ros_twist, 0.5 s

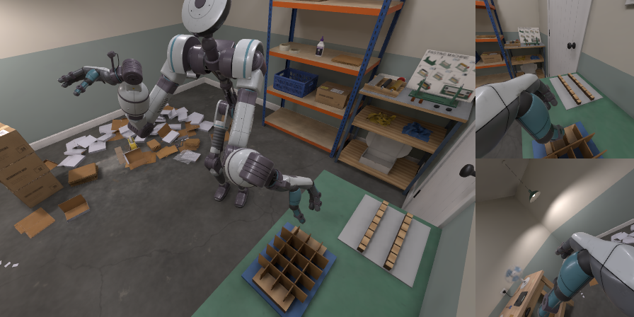R 610 -407 443, 92 -33 -22, -32 -94 7, 119, tips 21 -14 152, 30 130 154, 6 130 155. L 680 616 178, 25 48 -84, 89 -46 0, 51, tips 21 -22 153, 29 -94 155, 5 -94 154. Base. Camera 1141 562 793, -68 -29 -67, -37 93 -3

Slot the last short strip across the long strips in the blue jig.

right_twist: {linear: {x: 0.000, y: 0.000, z: 0.000}, angular: {x: 0.00, y: 0.00, z: 0.00}}
right_gripper: {position: 0.119}
right_thumb: {thumb_x: 0.000, thumb_y: 0.000, thumb_z: 0.000}
right_index: {index_x: 0.000, index_y: 0.000, index_z: 0.000}
right_middle: {middle_x: 0.000, middle_y: 0.000, middle_z: 0.000}
left_twist: {linear: {x: -0.078, y: 0.136, z: 0.069}, angular: {x: 0.07, y: -0.05, z: -0.28}}
left_gripper: {position: 0.056}
left_thumb: {thumb_x: 0.000, thumb_y: 0.000, thumb_z: 0.000}
left_index: {index_x: 0.000, index_y: 0.000, index_z: 0.000}
left_middle: {middle_x: 0.000, middle_y: 0.000, middle_z: 0.000}
cmd_vel: {linear: {x: 0.000, y: 0.000}, angular: {z: 0.000}}
